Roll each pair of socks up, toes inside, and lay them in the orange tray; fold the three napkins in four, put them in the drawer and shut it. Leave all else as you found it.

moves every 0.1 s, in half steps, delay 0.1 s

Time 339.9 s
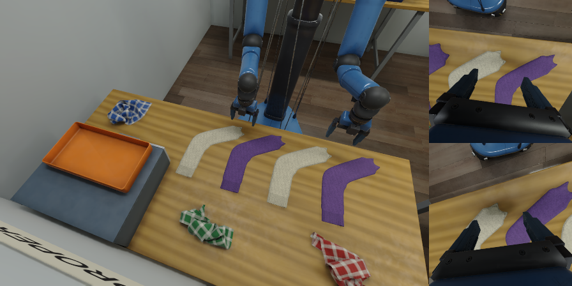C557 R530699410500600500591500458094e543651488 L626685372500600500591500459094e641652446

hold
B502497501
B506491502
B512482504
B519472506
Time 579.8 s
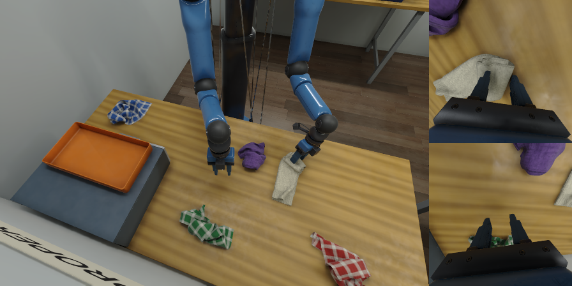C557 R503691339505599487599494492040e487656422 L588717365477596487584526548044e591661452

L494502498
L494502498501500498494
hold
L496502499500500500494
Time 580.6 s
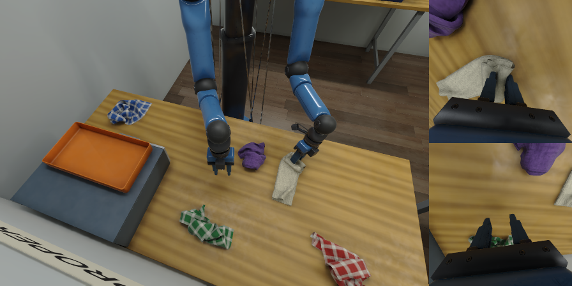C557 R503691339505599487599494492040e487656422 L586717364476596487584527547023e591660451

L496504499
L496506499501500498494
L496504499
L498504499502500501495
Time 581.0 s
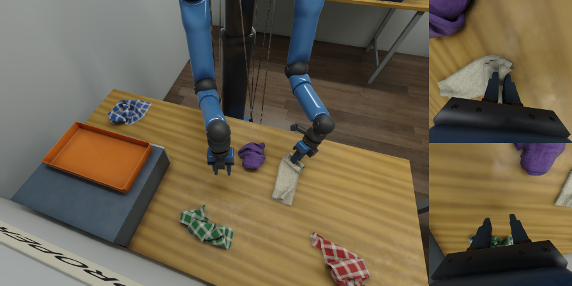C557 R503691339505599487599494492040e487656422 L586717363477596487584526547014e590660450

hold
L500506500500500500497
hold
L500504500
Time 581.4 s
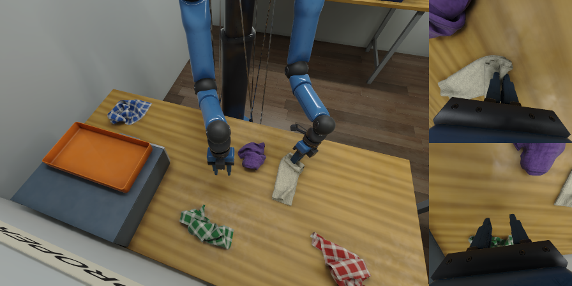C557 R503691339505599487599494492040e487656422 L585717363477596487584527547009e590660450

hold
L500504500502500499497
hold
hold
L499504502500500500500
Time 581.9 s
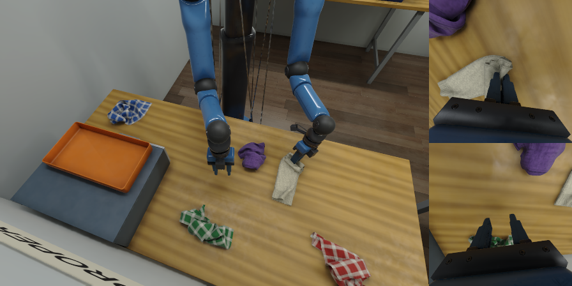C557 R503691339505599487599494492040e487656422 L585717363477596487584526548008e590660450

hold
L500504500
hold
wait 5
L500498500502498499500
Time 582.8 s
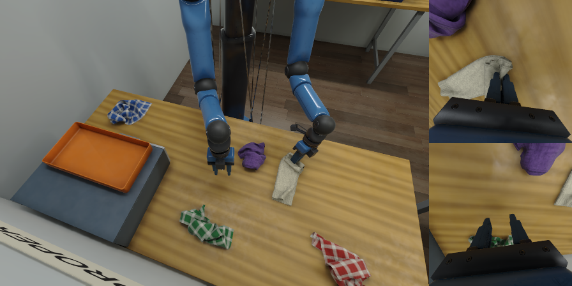C557 R503691339505599487599494492040e487656422 L585717363477596487584527548008e590660450

L498496499504496495500
L497490497507494490497
L495480494511490484500
L494476492511486482500
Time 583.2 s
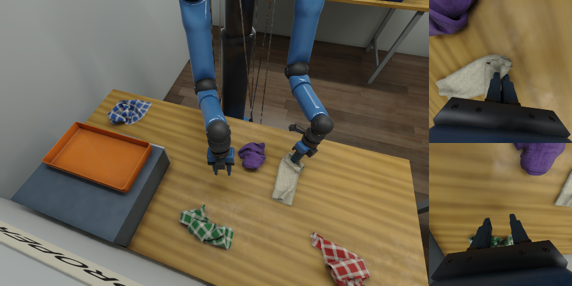C557 R503691339505599487599494492040e487656422 L585715363483598490583520552008e590660449

L493476490511482482500
L491480489513480483500
L489484487515480484500
L489486487515478485500
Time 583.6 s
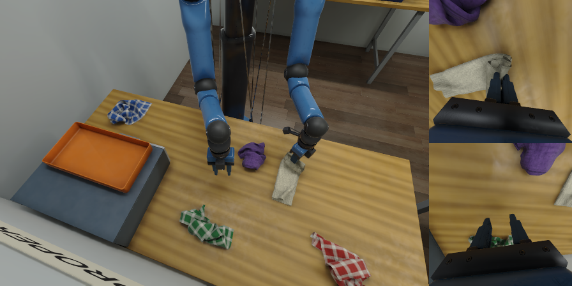C557 R503691339505599487599494492040e487656422 L583710360496600498577504564008e588658442

L490488485513478485500
L490490485515478485500
L488490484514478487500
L488494482513478489500
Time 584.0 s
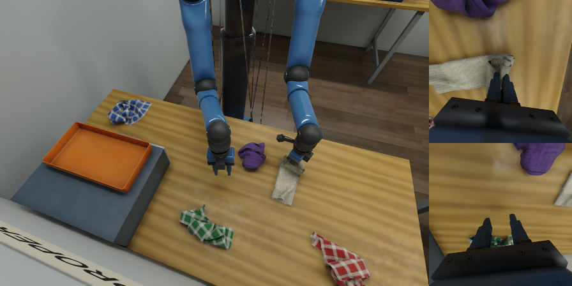C557 R503691339505599487599494492040e487656422 L581708357507599509565488575008e585654432

L489500480515476490500
L490502478515476490500
L488504478515478490500
L490508478515480490500
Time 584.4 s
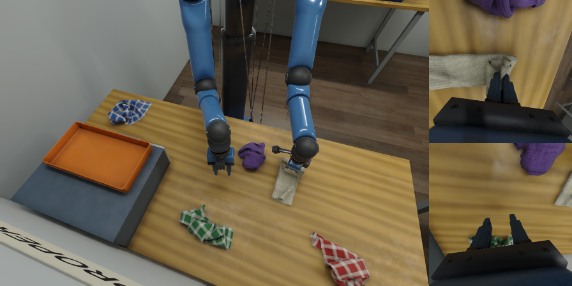C557 R503691339505599487599494492040e487656422 L578708352512597522549475583008e582646420

L491512481515480492500
L494512486512484495500
L495510488507490496500
L496510491507492496500
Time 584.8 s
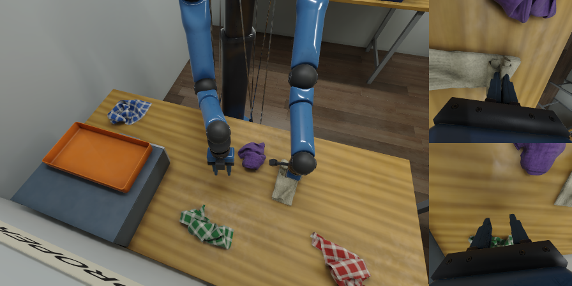C557 R503691339505599487599494492040e487656422 L577710348514593534537464586008e579633406

L497508495
L498502499502498499500e495438461
L499502504e497456474
L499498502
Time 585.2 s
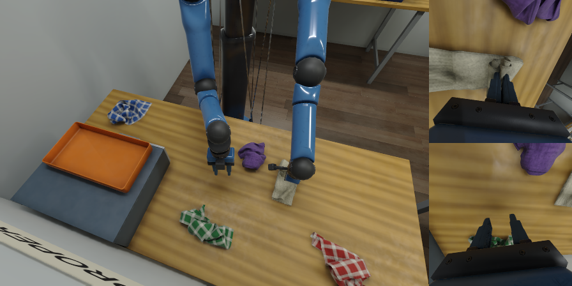C557 R503691339505599487599494492040e487657422 L576712347514592537533460585008e577618395

hold
hold
hold
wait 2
L501498498500498500504e502508509
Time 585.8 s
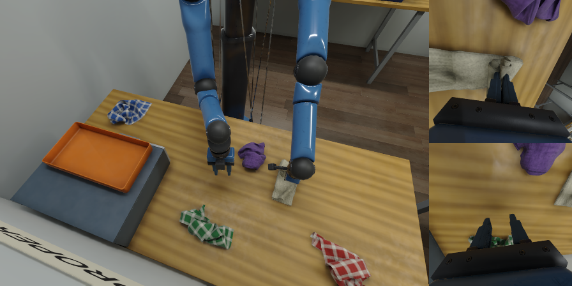C557 R503691339505599487599494492040e487656422 L576712348514592537534460585008e577616393

L499498498e502518513
L499498498498498501515e503524511
L497498495e501514513
L496498491496500501516e501506504
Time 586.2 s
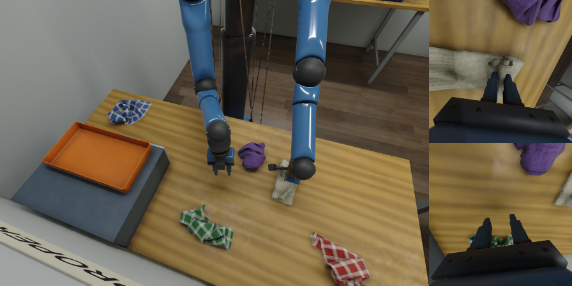C557 R503691339505599487599494492040e487656422 L576711347513592536533461586022e577619395

L495500488495500503500e499494496
L494500484493498502510e500486494
L494500484491498502500e500504500
L494500484491500502510e502522513
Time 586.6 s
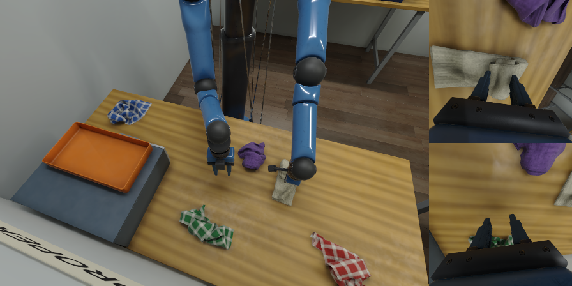C557 R503691339505599487599494492040e487656422 L575711344512594532533466588043e577618395

L496500486493500504500
L495498488493500504508
L494498486491500504500
L494498486491500504504
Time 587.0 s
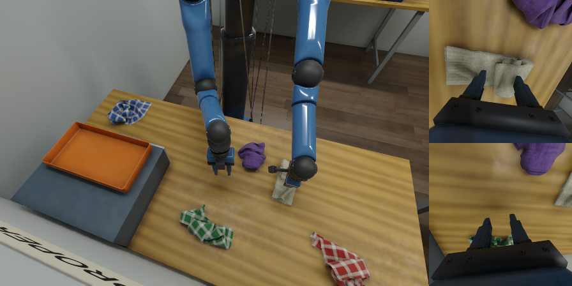C557 R503691339505599487599494492040e487656422 L574711341510596526533472590061e578623398

L494494486491500504500
L495492488493500502500
L496488491491500504500
L498482493489500503496
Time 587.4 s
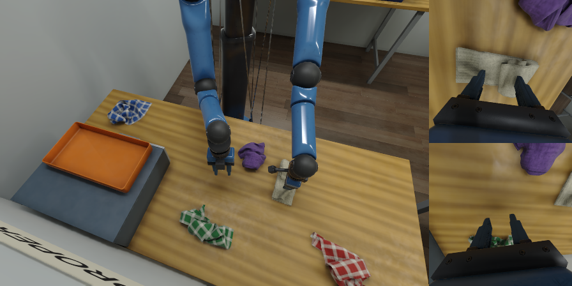C557 R503691339505599487599494492040e487656422 L572710337507598520534479592065e578627401

L501478502486500504500
L504472509484500506494
L506472516483500508500
L508474517483500508496
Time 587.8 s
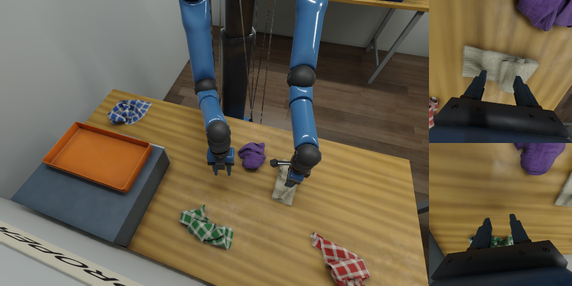C557 R503691339505599487599494492040e487656422 L573705338503600509535491593059e580638411

L506482514486500504500
L504488509493500502500
L501494504498500501500
hold
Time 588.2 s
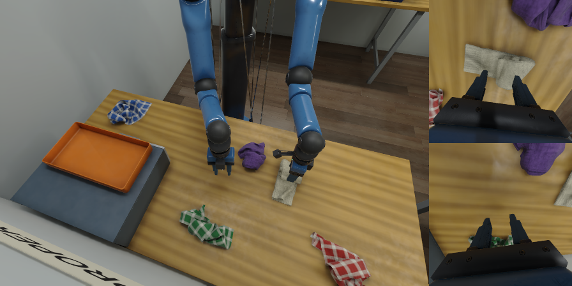C557 R503691339505599487599494492040e487656422 L574701341500600500535500594055e582646420

hold
hold
L501500504498504501500
L504502509497506503500
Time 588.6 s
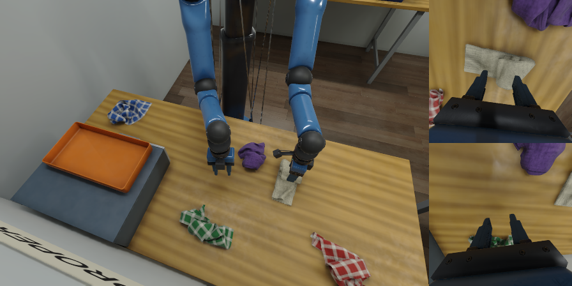C557 R503691339505599487599494492040e487656422 L574701341500600500535500594055e582646420

L508504517494510505500
L512504524491516504500
L516506532488522505500
L517508534487524509500
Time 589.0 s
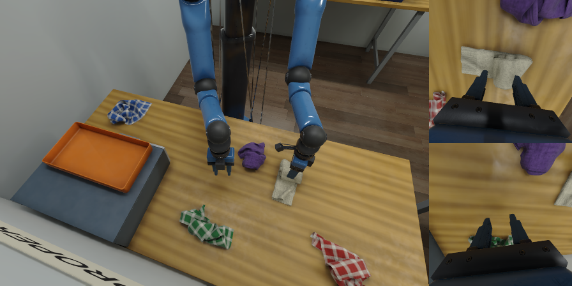C557 R503691339505599487599494492040e487656422 L576702345497600495544506589055e584650426

L517508534487524509500
L517510534488524507500
L515514529488518505500
L511518520490514505500
